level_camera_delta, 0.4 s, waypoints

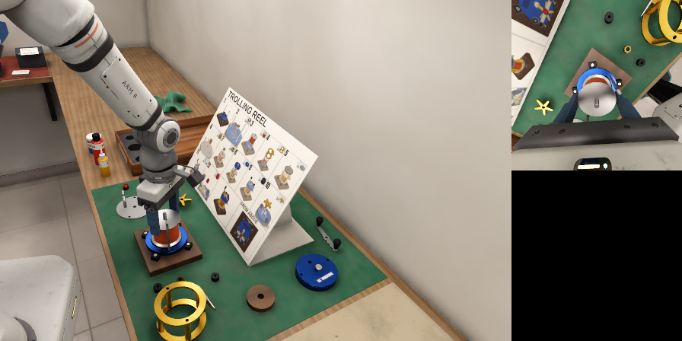R -167 557 616, 0 100 0, -35 0 -94, 68. Base. Camera 1450, 4 55 83, 100 -7 0

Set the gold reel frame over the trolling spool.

R500491500500500500515
